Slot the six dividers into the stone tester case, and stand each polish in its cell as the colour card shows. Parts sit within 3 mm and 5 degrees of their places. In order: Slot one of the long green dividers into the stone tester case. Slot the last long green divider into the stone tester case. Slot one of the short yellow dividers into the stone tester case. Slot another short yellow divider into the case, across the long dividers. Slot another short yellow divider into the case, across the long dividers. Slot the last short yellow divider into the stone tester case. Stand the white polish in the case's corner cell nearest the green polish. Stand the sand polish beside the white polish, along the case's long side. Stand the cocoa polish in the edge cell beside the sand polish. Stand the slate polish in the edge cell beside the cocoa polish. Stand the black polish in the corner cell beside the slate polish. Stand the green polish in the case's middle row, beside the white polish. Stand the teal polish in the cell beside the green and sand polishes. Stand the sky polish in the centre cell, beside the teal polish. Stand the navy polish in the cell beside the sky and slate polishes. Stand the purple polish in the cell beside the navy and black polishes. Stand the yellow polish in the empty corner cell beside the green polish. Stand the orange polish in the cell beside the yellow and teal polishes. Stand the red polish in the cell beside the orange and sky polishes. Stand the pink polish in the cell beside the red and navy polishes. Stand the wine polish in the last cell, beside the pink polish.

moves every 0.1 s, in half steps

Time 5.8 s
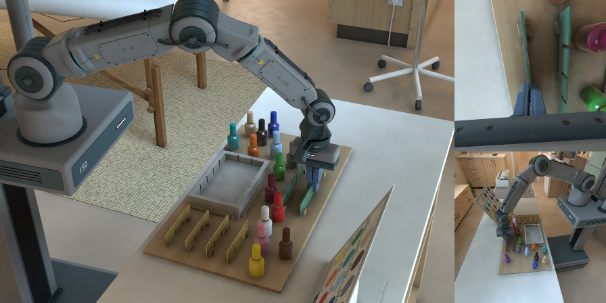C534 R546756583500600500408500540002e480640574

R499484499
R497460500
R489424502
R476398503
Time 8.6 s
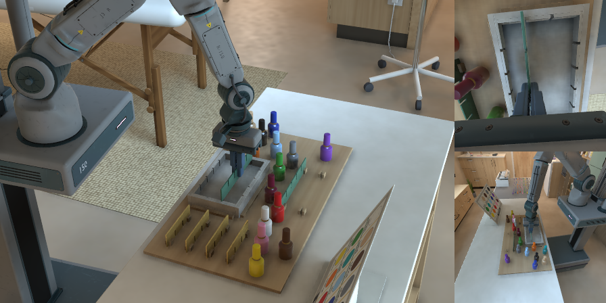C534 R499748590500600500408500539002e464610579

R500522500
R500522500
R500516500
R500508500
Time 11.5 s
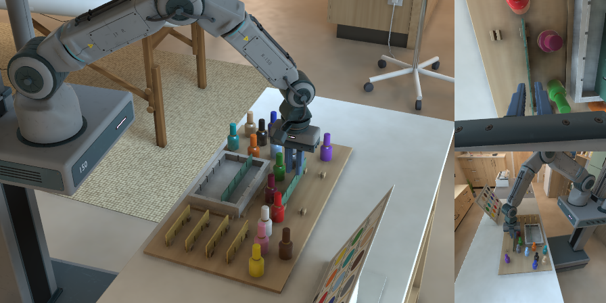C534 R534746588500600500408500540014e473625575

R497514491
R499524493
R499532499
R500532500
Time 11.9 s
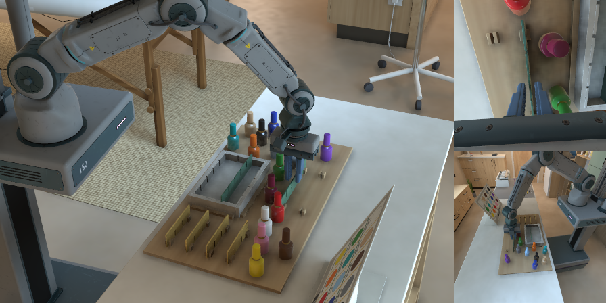C534 R534752587500600500408500540014e475628575

R500524500
R500516500
R500510500499500499486
hold
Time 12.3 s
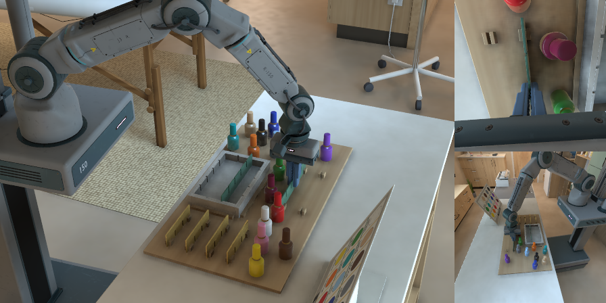C534 R534755587500600500408500540002e476630575

hold
R500502500
R500498500
R500484500
R500460500
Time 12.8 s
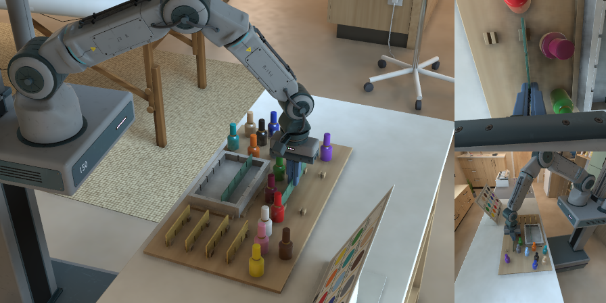C534 R534753587500600500408500540002e476629575

R497422500
R492396500
R473398503
R450424508501498501500
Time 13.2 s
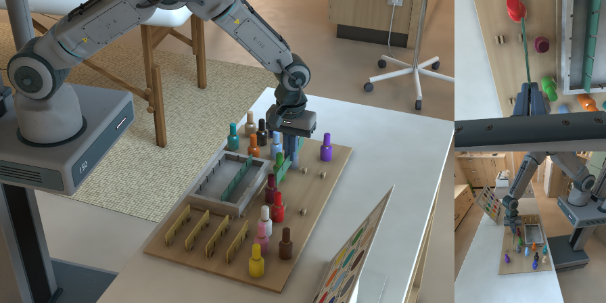C534 R530733588501600500408501540002e468616575

R419468512
R395504513
R378526515
R376534516
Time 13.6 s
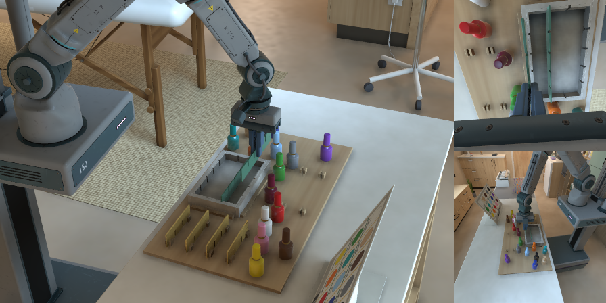C534 R508734590500600500408500540002e459605576

R386544515
R406550513
R439546508
R470534503
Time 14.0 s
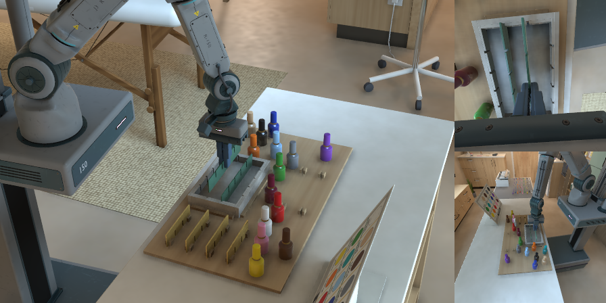C534 R491744592500600500408500539002e458603581

R490518501
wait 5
R500500500
hold
hold
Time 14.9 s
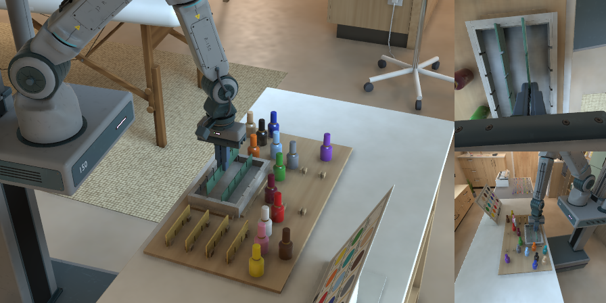C534 R490745592500600500408500540002e459604582

R501504499
R500506497
R499510499
R500514500
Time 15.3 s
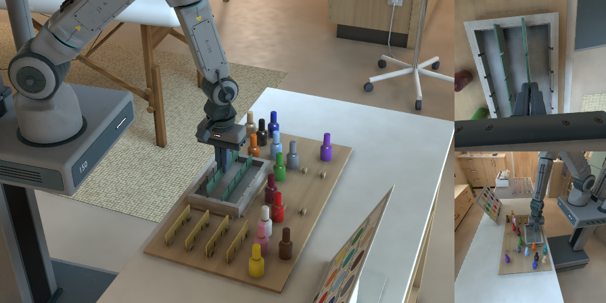C534 R490747592500600500408500540002e460605582

R500520500
R500524500
R499522499
R500516500
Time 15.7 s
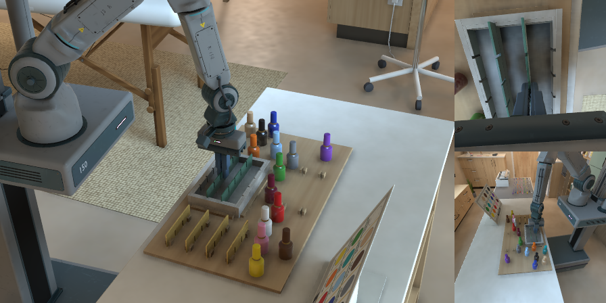C534 R490751592500600500408500539002e463608583

hold
hold
R500504500500500500512
hold
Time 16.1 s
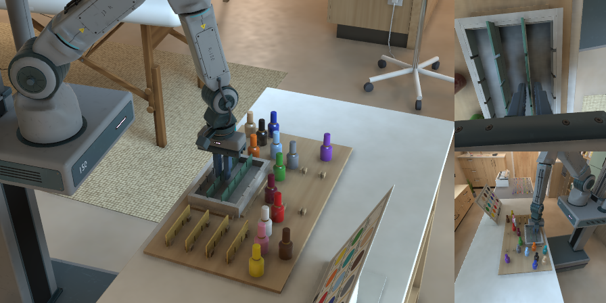C534 R490752592500600500408500539014e464609583

hold
hold
R500496500
R501484499
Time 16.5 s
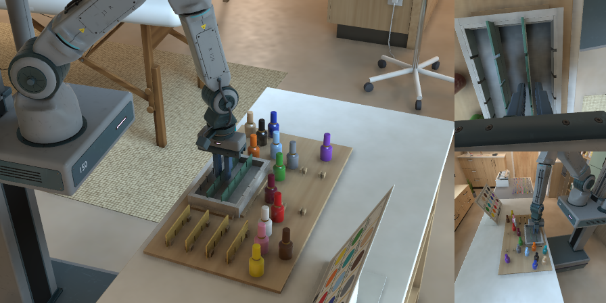C534 R490752592500600500408500539014e464609583

R499470499
R493458490
R484456477
R468470448
